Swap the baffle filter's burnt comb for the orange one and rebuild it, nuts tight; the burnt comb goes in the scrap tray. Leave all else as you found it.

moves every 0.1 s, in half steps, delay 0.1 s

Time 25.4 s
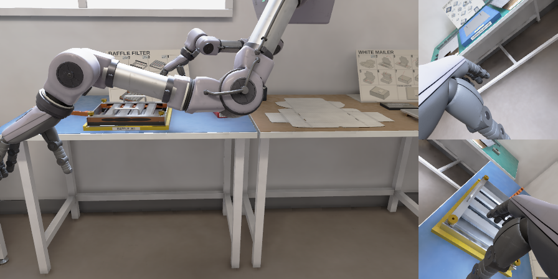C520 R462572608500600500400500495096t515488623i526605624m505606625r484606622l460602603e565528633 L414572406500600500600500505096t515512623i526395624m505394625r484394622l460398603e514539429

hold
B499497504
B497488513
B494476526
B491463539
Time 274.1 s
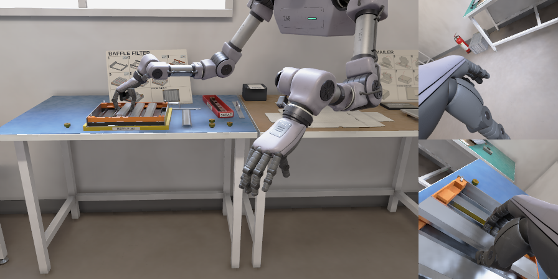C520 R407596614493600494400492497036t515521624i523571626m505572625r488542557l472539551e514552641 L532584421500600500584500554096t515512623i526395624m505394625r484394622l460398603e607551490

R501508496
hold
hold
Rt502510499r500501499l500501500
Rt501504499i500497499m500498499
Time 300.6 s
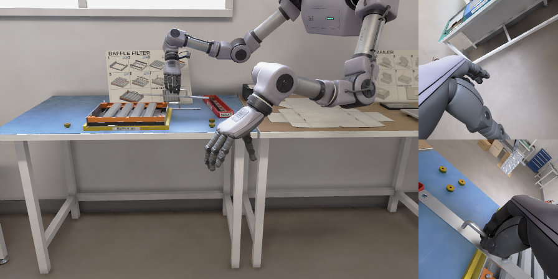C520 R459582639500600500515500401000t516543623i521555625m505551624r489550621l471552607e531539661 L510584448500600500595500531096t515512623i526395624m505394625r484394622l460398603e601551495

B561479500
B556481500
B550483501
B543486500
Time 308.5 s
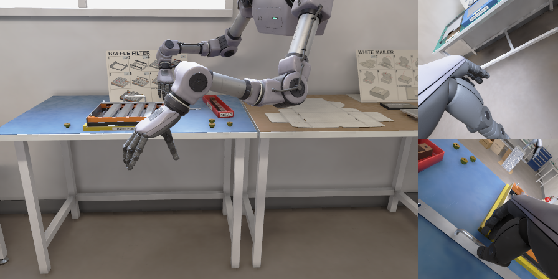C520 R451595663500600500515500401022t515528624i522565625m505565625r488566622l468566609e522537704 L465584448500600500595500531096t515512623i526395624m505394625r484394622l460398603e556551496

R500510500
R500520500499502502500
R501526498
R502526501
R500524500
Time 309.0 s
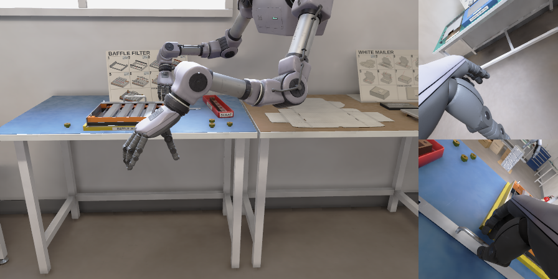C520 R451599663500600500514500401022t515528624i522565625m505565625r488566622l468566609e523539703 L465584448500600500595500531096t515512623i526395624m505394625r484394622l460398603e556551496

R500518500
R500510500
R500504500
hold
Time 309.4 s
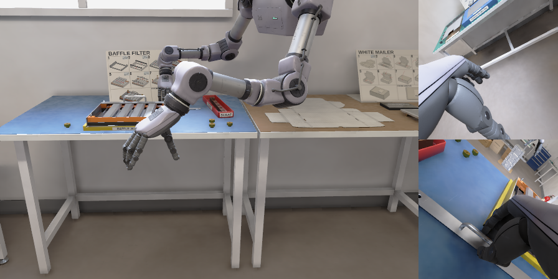C520 R452602663500600500514500401022t515528624i522565625m505565625r488566622l468566609e523541700 L465584448500600500595500531096t515512623i526395624m505394625r484394622l460398603e556551496

hold
Rt500504500i500498500m500497500r500496500l501497500
Rt500505500i500496500m500496500r501494500l501495500
Rt500505500m500496500
Rt500505500i500496500m500496500r501494500l501495500
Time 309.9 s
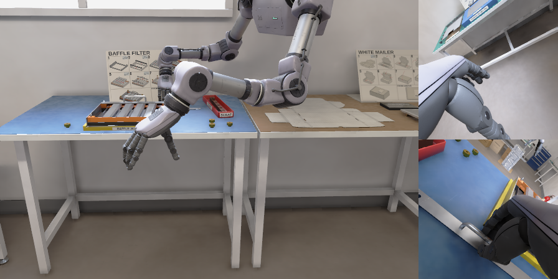C520 R452603663500600500514500401015t515532624i522562625m505562625r488562622l469563609e523541700 L465584448500600500595500531096t515512623i526395624m505394625r484394622l460398603e556551496

Rt500504500i500496500m500496500r501494500l501495500
Rt500505500i500496500m500495500r501494500l501495500
Rt500505500i500496500m500495500r501494499l501495500
Rt500505500i500496500m500495500l501495500
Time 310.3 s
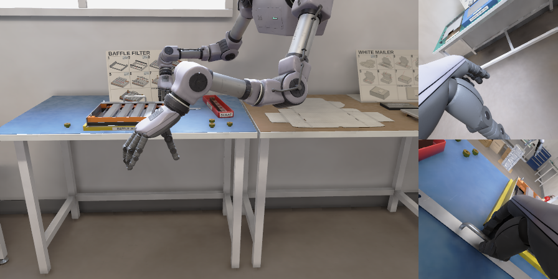C520 R452603663500600500514500401005t515537625i521558625m505557625r489555622l470557609e523541700 L465584448500600500595500531096t515512623i526395624m505394625r484394622l460398603e556551496

Rt500505500i500496500m500495500r500499499
Rt500500499i500495500m500496500
Rt500505498i500499499m500500499r500499499l501497500
Rt501511496i500496498m500499499
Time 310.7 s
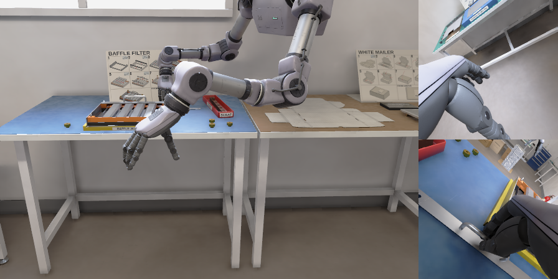C520 R452603663500600500514500401000t515539625i521555626m505552626r489554622l471553609e523541700 L465584448500600500595500531096t515512623i526395624m505394625r484394622l460398603e556551496

Rt502517494i500494497m500498498
Rt502517494i499492497m500496498r500498499
Rt501514495
Ri499491496r500497499
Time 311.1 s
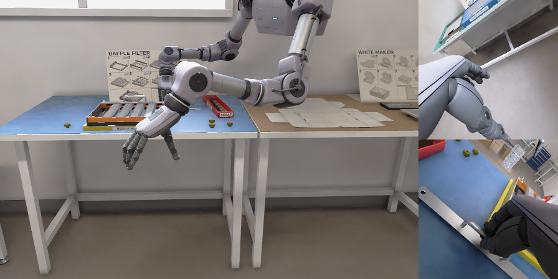C520 R452603663500600500514500401000t515543624i521555625m505552625r489554621l471550609e523541700 L465584448500600500595500531096t515512623i526395624m505394625r484394622l460398603e556551496

Rl500499499
Rr500498499
hold
Rt502513495i499494498l499502500
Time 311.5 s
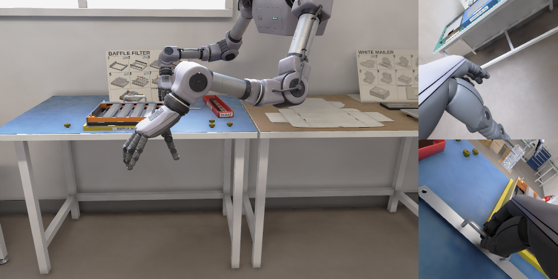C520 R452603663500600500514500401000t515543624i521555625m505552625r489553621l471550609e523541700 L465584448500600500595500531096t515512623i526395624m505394625r484394622l460398603e556551496

hold
Rl499502500
Rl499502500
hold
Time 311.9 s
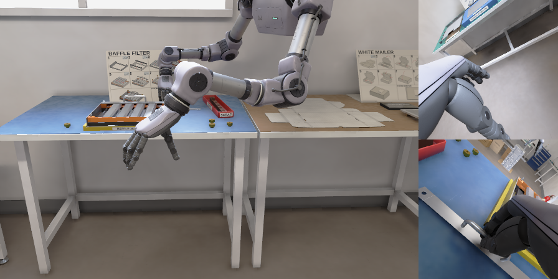C520 R452603663500600500514500401000t515544624i521556625m505552625r489553621l471552609e523541700 L465584448500600500595500531096t515512623i526395624m505394625r484394622l460398603e556551496

hold
hold
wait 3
R500488500
R500476500
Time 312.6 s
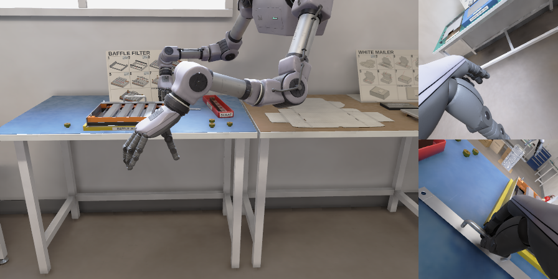C520 R452603663500600500514500401000t515544623i521556625m505552625r489553621l471553609e523541700 L465584448500600500595500531096t515512623i526395624m505394625r484394622l460398603e556551496

R499458502
R497442500
R495424494
R493412482
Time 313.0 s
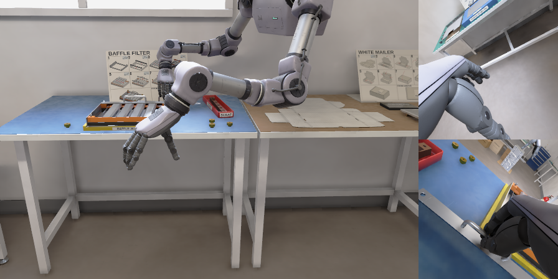C520 R451593663499600500514500401000t515544623i521556625m505552625r489553621l471553609e523536705 L465584448500600500595500531096t515512623i526395624m505394625r484394622l460398603e556551496

R481422458
R470436433
R462458411
R458476406l500499499
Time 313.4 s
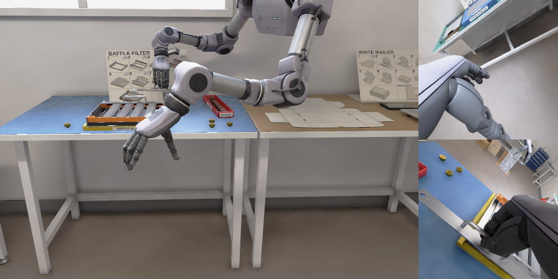C520 R447578653499600500514500401000t515544623i521556625m505552625r489553621l471554609e518534705 L465584448500600500595500531096t515512623i526395624m505394625r484394622l460398603e556551496

R458488406
R458492406l500499499
R458496403l500498499
R458498403
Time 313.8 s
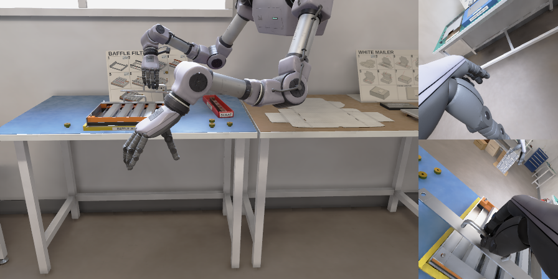C520 R438576633500600499514499401000t515544623i521556625m505552625r489553621l471553608e507549679 L465584448500600500595500531096t515512623i526395624m505394625r484394622l460398603e556551496

R459498404
R458498403
R456498405
R458498403
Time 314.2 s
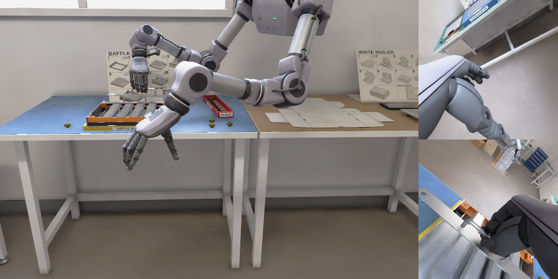C520 R429576613500600499514499401000t515544623i521556625m505552625r489553621l471551607e499551652 L465584448500600500595500531096t515512623i526395624m505394625r484394622l460398603e556551496

R459498404
R460500407
R462508417
R467518430
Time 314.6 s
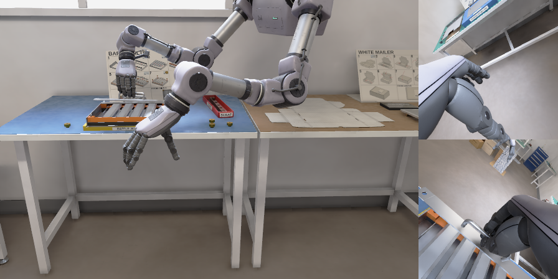C520 R420576593500600500514500401000t515544623i521556625m505552625r489553621l471551607e491545631 L465584448500600500595500531096t515512623i526395624m505394625r484394622l460398603e556551496

R480526457
R488528479
R496518495
hold
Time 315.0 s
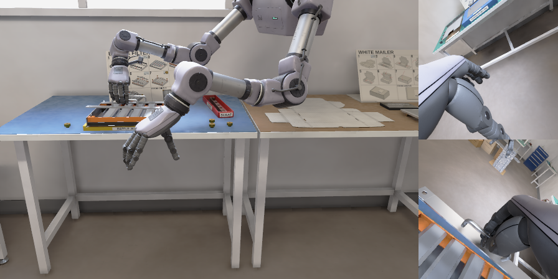C520 R416581584500600500514500401000t516544623i521556625m505552625r489553621l471551607e488539623 L465584448500600500595500531096t515512623i526395624m505394625r484394622l460398603e556551496

R499500502
hold
R499500502
R498506506503496500500
